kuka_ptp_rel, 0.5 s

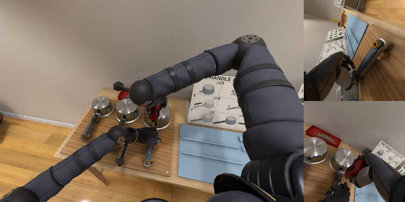R joints 102 37 -108 125 66 -102 136, 457 -174 1001, 0 2 -100, 66 -75 -1, 36, tips 16 28 124, 22 78 125, 4 78 125, -12 78 121, -28 84 110. L joints 43 14 -75 97 62 -45 -68, 414 -155 841, 44 -36 -82, 56 83 -6, 0, tips 18 -37 107, 19 -56 108, 6 -43 74, -10 -40 66, -21 -39 60. Torso joints 722. Base. Head -23 46. Camera 124 -31 1435, 64 -27 -72, -39 -92 0

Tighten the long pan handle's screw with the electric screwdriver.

R: PTP_REL {A1 0.00, A2 0.00, A3 0.03, A4 -0.08, A5 0.00, A6 0.01, A7 -0.09}
R: GRIP(21.1)
